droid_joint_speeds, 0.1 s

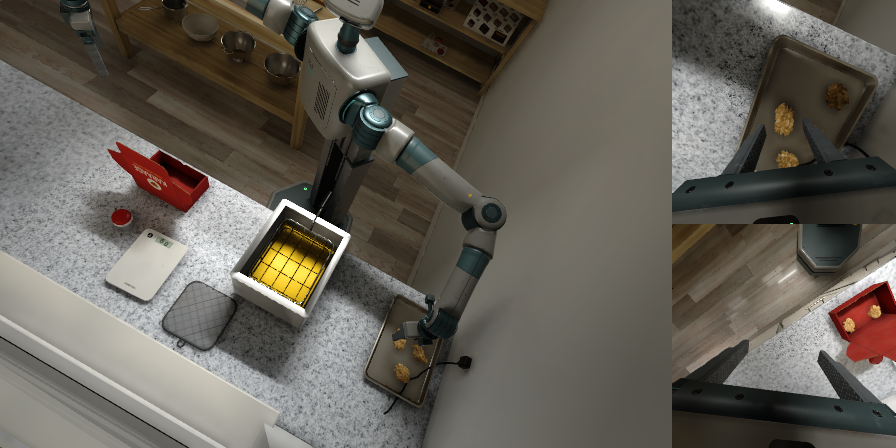R joints 110 44 -105 70 -77 94 -147, 704 -403 338, 0 -1 -100, 15 99 0, 128. L joints 94 117 -111 85 -90 72 -148, 168 830 70, 0 0 -100, -89 45 0, 68. Torso joints 852. Base. Camera 677 741 1214, -38 -30 -87, -85 49 20

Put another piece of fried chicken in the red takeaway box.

[0.01, 0.00, 0.00, -0.01, 0.00, 0.01, -0.01, 0.00, 0.15, -0.10, -0.41, -0.12, -0.03, -0.23, -0.11, 0.49, -0.006, 0.000, 0.000, 0.00]
